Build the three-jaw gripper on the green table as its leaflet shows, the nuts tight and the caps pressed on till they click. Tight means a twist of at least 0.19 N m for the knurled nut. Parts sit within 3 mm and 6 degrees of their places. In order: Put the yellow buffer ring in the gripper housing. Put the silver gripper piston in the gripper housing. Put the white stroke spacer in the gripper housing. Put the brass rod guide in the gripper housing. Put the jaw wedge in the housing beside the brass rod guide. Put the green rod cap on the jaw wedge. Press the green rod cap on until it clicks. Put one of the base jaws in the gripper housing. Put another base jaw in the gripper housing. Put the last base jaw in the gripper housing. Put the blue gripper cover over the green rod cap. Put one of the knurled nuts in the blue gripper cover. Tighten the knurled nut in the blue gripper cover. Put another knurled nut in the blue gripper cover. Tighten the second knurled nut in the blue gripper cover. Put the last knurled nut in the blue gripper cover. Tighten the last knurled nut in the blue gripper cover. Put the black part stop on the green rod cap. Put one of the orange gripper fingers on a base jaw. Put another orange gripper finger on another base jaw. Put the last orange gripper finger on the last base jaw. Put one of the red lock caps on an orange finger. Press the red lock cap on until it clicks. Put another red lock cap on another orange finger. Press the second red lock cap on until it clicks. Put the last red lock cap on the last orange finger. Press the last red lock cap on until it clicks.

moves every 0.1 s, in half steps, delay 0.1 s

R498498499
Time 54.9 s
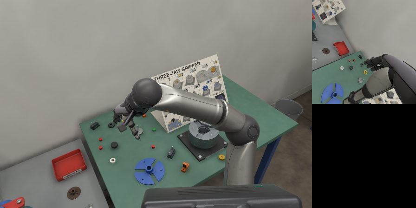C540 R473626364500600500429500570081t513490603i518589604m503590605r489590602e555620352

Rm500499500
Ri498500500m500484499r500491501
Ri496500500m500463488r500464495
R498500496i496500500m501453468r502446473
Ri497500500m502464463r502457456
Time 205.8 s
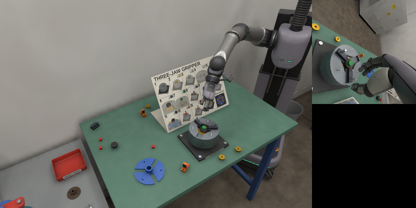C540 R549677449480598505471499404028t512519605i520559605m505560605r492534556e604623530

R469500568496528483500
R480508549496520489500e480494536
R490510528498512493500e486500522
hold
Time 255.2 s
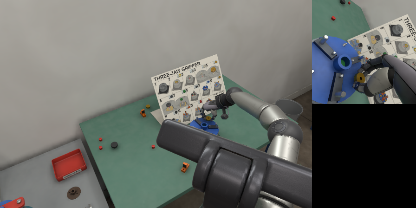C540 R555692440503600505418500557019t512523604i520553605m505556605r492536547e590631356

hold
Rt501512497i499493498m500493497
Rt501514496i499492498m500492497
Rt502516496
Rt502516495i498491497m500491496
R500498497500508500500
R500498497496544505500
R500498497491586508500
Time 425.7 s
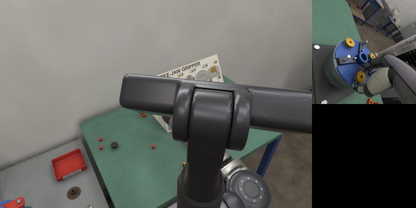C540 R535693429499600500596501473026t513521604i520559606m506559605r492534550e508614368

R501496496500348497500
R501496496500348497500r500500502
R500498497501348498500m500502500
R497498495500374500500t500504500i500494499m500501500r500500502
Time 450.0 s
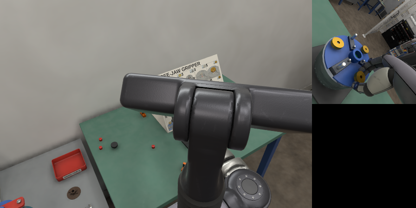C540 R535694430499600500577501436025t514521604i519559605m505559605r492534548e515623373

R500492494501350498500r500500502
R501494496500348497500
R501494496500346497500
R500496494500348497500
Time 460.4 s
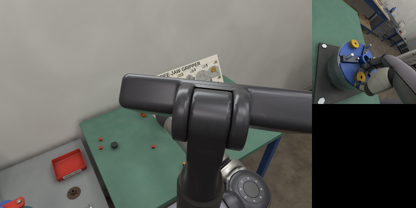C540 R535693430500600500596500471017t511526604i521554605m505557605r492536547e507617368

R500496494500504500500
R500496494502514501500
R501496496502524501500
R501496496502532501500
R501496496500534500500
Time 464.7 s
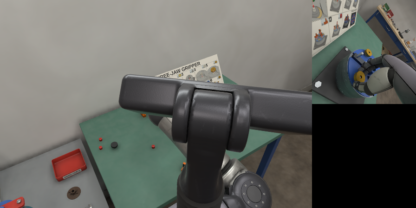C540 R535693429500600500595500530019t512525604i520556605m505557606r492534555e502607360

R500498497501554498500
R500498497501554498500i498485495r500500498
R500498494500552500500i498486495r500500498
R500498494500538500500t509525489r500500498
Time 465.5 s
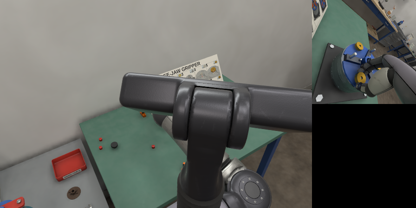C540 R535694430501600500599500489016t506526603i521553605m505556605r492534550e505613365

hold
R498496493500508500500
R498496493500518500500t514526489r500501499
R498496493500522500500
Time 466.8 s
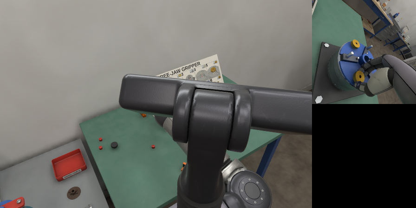C540 R535693429500600500597500476017t510525603i520555605m505554605r492536547e507615367

R499498502502526501500
R499498502502520501500
hold
hold
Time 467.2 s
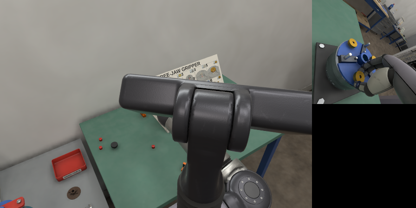C540 R535693429500600500593500464017t515525604i520555605m505555605r492536547e509617369

hold
Rt506520492i498488496m500490496
Rt502507498i499496499m500496499
Rt500499500i500501500m500501500
Rt500498500i500502500m500502500
Rt501497500i500503500m500503500
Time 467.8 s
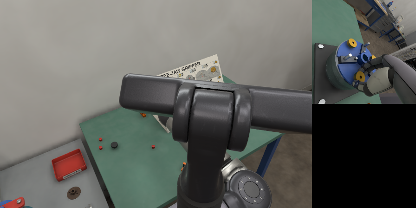C540 R535693429500600501593500463021t514523604i520557606m505557606r492536547e509617369

Rt501496500i500504500m500503500
Rt500493500i500507499m500507499r500499503
Rt499494501i500505500m500505500r500498505
Rt498496501i500502500m500503500r500498506
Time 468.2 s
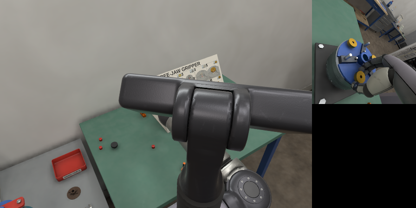C540 R535694429500600501593501463031t515518604i520562605m505562605r492535549e509617369

Rr500499505
R500496497t499500500
R500492497
R500484497r500500501
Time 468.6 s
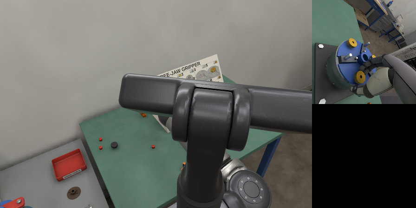C540 R535693429500600501593501463035t513515605i520563605m505564605r492534555e509617369

R500476497
R500468497
R498460496
R498454496498500499500
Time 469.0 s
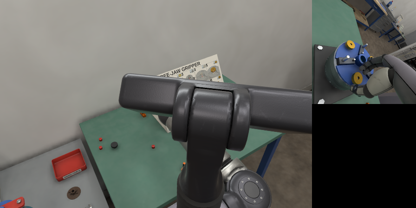C540 R535690429500600501593501463035t513516605i520563605m505564605r492534555e509614368

R500456497
R500464497
R500476497
hold
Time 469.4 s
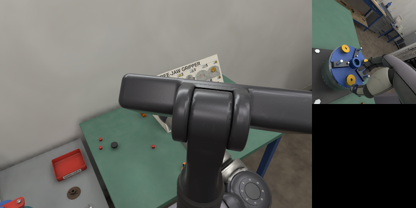C540 R535683429500600500593500463035t513516605i520563605m505564605r492534555e509611367

hold
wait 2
Rt500499500i500501500m500499500
Rt499494501i498508502m499491496
Rt499485501i496517501m499479482
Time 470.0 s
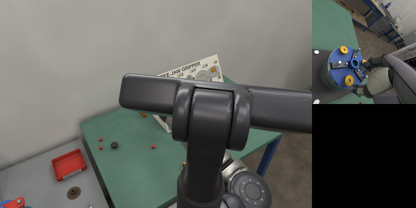C540 R535682429500600500593500463037t513514605i520565606m505561605r492534555e509611367

Rt500478499i496521499m500475466
Rt500480498i495517497m501483466
Ri496510497m501494479
Rm500500490
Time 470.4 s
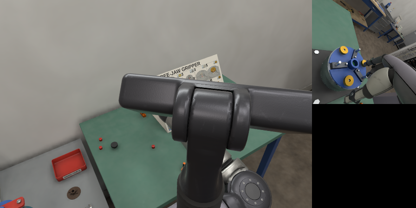C540 R535683429500600500593500463058t512491604i514588604m505536568r492534555e509611367

Rm500500495
hold
hold
R487484494500492500500
R473472488500482500500t500509501i499496501
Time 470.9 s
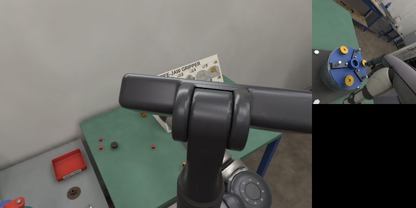C540 R535683429500600500593500463060t512490603i513587604m505536563r492534555e508611367

R449470483500464500500t500516501i499488501
R432478482500448500500t500515501i500488501e462460449
R421490488500438500500t500512500i500491499e470462454
R420498498500434500500t500506500i500492499e487464468
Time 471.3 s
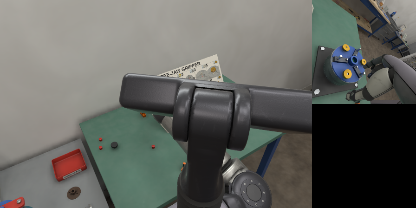C540 R527679427500600500599500484039t512504605i512575606m505536563r492534555e503605360

R423506511500434500500t500506500i500499500e498472480
R427510522502434501500t501515499i501489500m500500498r500500498e508478494
R429514532502434501500t500504500i500495500m500500499r500501500e510490503
R431514539502434501500t500511498i501485498m500500498r500501498e508500506
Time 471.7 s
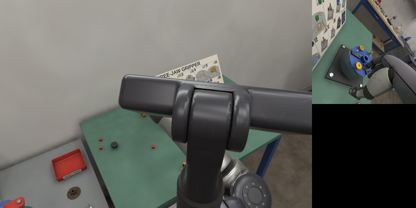C540 R515680429500600500598500521023t513516604i513567606m505536562r492534554e503601357

R434516541500434500500t500493500i500503500m500500501r500500501
R437518544500434500500
R437518544502434501500
R436518543502434501500
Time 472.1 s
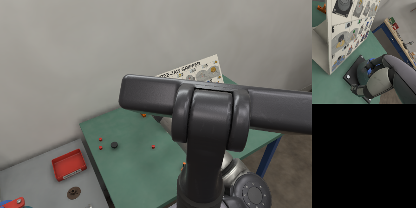C540 R504683437500600499583500556027t513512604i513567605m505536562r492534555e504603359

R434520538502434501500
R433518533502434501500i500501500
R431520526502434501500
R431520520500434500500
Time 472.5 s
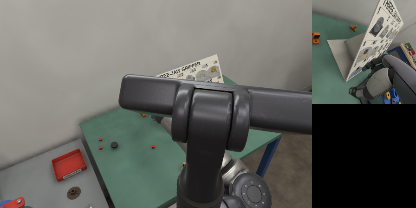C540 R493687443500600500556500583030t513510604i513568605m505536563r492534555e504606362

R426522514500432500500
R424522504500434500500
R419520494502434501500
R415522483502434501500
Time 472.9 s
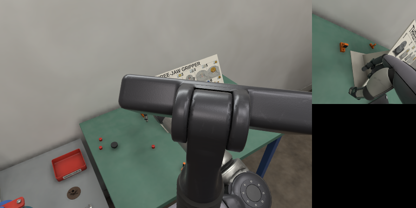C540 R480690445501600499521501598030t513510604i513569605m505536563r492534555e506609364

R413522474502434501500
R409522465502434501500
R407524456500434503500
R405526449500434500500
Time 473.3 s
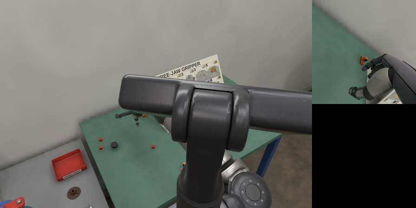C540 R466694441501600500483500598030t513510604i513569605m505536563r492534555e506612365

R403530442500434500500
R401532438500434500500
R407538437499440502500
R418538442500448503500
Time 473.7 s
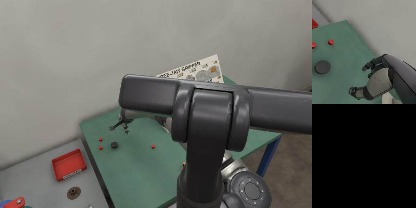C540 R450700432501600500447501585030t513510604i513569605m505536563r492534555e507617368

R439540454500462503500
R460536467502474501500
R480526480500486500500
R491512489
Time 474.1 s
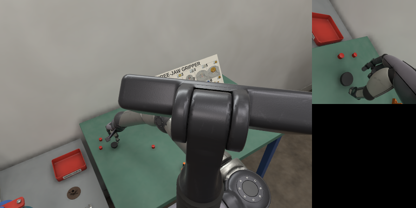C540 R440706425500600500430500572030t513510604i513569605m505536563r492534555e506624369

hold
hold
hold
R501510498
R501522498
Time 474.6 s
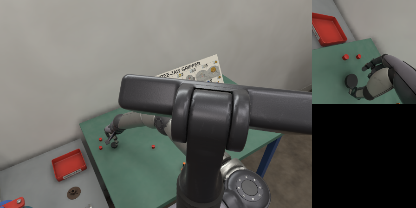C540 R439708424500600500429500570030t513510604i513569605m505536563r492534555e506625369

R501530498
R500530497
R500526497
R500522497
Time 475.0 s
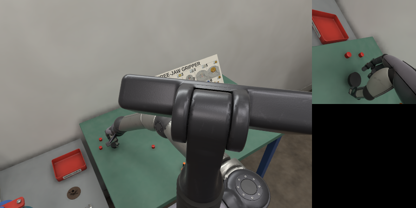C540 R439713424500600500429500570030t513510604i513569605m505536563r492534555e506630369

R500516497
R500510497
hold
hold
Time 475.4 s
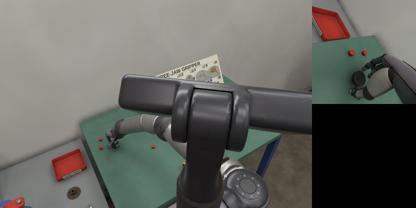C540 R439715424500600500429500570030t513510604i513569605m505536563r492534555e505632368

hold
Rt500506500i500495500
hold
Ri500495500
Rt500504500i500495500
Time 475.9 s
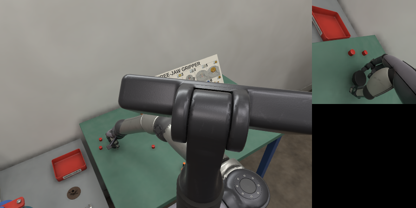C540 R439716424500600500429500570023t513515604i513565605m505536563r492534555e505632368

Rt500503500i500495500
Rt500503500i500495500
Rt499500500i500499500
Rt500505499i500494499m500500499
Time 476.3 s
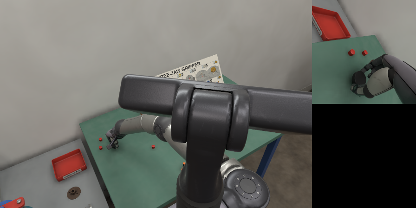C540 R439716424500600500429500570019t513517604i513561606m505536563r492534555e505632368

Rt501509499i501490498m500500497r500500497
Rt501507499i501492498
R501496498t501509499i501492498m500500497
R500490497m500500497r500500498
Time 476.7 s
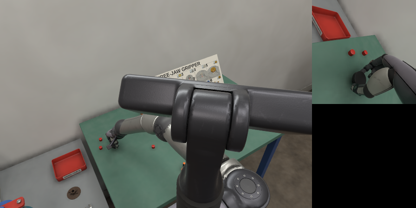C540 R439716424500600500429500570018t513517604i513559605m505536560r492534553e505632368

R500482497i500492498r500500498
R500472497t500509498i500491498m500500497r500500498
R500466497t500510498i501491498r500500498
R501464498i501490498m500500497r500500498
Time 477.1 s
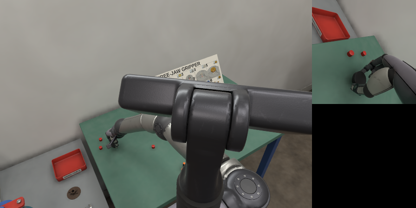C540 R439713424500600500429500570017t513518605i512559605m505537556r492534550e506629369

R501472498i502490498r500500498
R501482498t501511498m500500498r500501498
Ri502489498m500501498
hold
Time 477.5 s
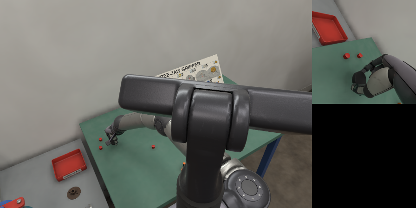C540 R439709424500600500429500570017t513518604i513559605m505537554r492534548e506626369

Rt501512498r500501499
Rt501512497i501488497
R501496498
R516484500500496500500t501513497i501487497r499501500
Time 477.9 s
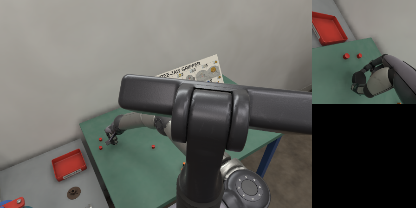C540 R439709424500600500429500570017t513518604i513559605m505538553r492536547e506626369

R534472503502490501500
R569462508502480501500
R599460510500470500500t501514497i502486497
R619460511499464502500i502485496
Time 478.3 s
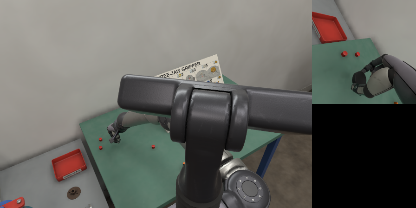C540 R446705425500600500424500566017t513518604i512559605m505538553r491536547e516618373

R626460509499462502500t502516496i503484495
R627460507500460500500t502517496i503483495
R628460506500460500500
R628458506500462500500t501518496
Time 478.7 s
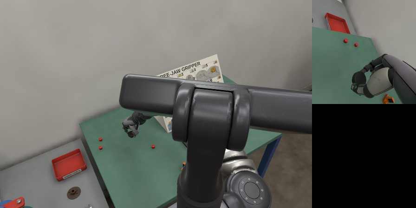C540 R467699428500600500412500548017t513518604i513558605m505538552r491536547e542616380

R630456504500462500500e646526494
R628452500500464500500e635524483
R628450497498464499500
R628450497498466499500
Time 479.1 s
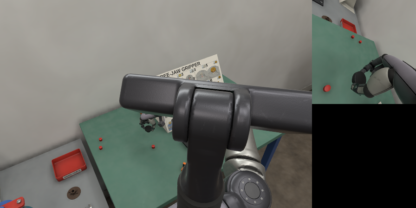C540 R488692429499600500404499529017t513518605i513558605m505538552r491536547e565620378

R626450496498466499500
R627454495498466499500
R630458494500464500500
R632464496498464499500
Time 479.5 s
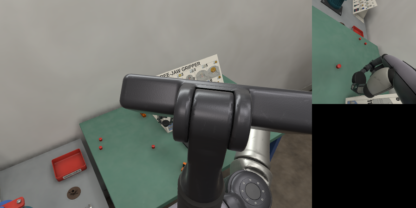C540 R509684429500600500400499510017t513518605i513558605m505538552r491536547e579622372

R633472497498464499500
R633478497498464499500
R633488497498464499500
R623502496498468499500
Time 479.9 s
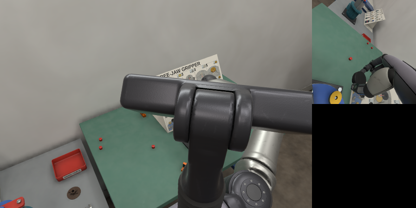C540 R531679429499600501401500489017t513518605i513558605m505538552r491536547e587624368

R608516496498472499500
R574530496498480499500
R539536497
R513528497
